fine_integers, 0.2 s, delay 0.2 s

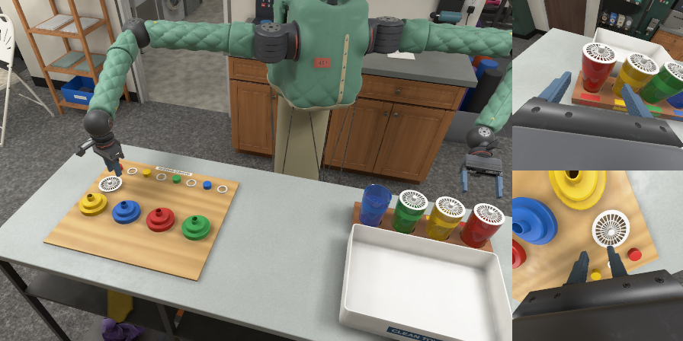R 395 -878 94, 0 0 -100, -73 -68 -1, 35. L 766 316 153, 85 -39 -34, -42 -91 0, 92. Base. Camera 1441 -554 987, -73 14 -67, 18 98 1
39453,-87797,9398,-28778,12477,-21,3464,76581,31623,15325,23342,-5162,16350,9200,0,0,0

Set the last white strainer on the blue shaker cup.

38119,-91443,7858,-28822,12476,-47,3464,76610,31644,15325,23320,-5137,16349,9200,-3,5,-1
